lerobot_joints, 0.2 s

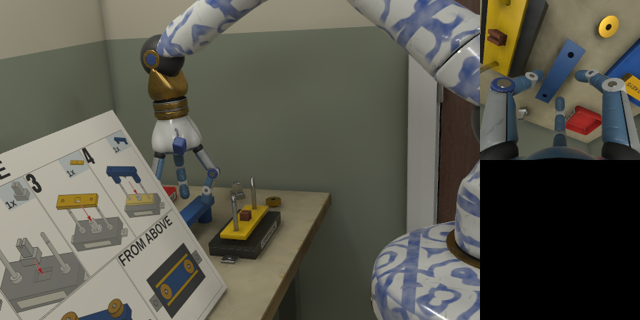R joints 25 45 17 79 -14 62 -5, 577 -138 65, -7 1 -100, 100 0 -7, 56, tips 0 -37 147, 31 18 146, -31 18 146. Torso joints 505. Base. Camera 153 714 408, 33 -90 -29, -94 -33 -7
{"j1.pos": 25.3, "j2.pos": 45.2, "j3.pos": 17.2, "j4.pos": 79.0, "j5.pos": -14.4, "j6.pos": 61.7, "j7.pos": -4.9, "grip.pos": 40, "thumb_x.pos": 0.0, "thumb_y.pos": -37.2, "thumb_z.pos": 146.6, "index_x.pos": 30.8, "index_y.pos": 18.1, "index_z.pos": 146.5, "middle_x.pos": -31.0, "middle_y.pos": 17.8, "middle_z.pos": 146.4, "t1.pos": 505.2, "forward.pos": 0.0, "left.pos": 0.0, "turn_left.pos": 0.0}

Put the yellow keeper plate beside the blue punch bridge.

{"j1.pos": 26.5, "j2.pos": 39.4, "j3.pos": 17.9, "j4.pos": 82.0, "j5.pos": -13.0, "j6.pos": 64.5, "j7.pos": -5.7, "grip.pos": 49, "thumb_x.pos": 0.0, "thumb_y.pos": -42.6, "thumb_z.pos": 146.6, "index_x.pos": 37.7, "index_y.pos": 21.5, "index_z.pos": 146.4, "middle_x.pos": -37.6, "middle_y.pos": 21.1, "middle_z.pos": 146.2, "t1.pos": 505.2, "forward.pos": 0.1, "left.pos": 0.0, "turn_left.pos": 0.0}
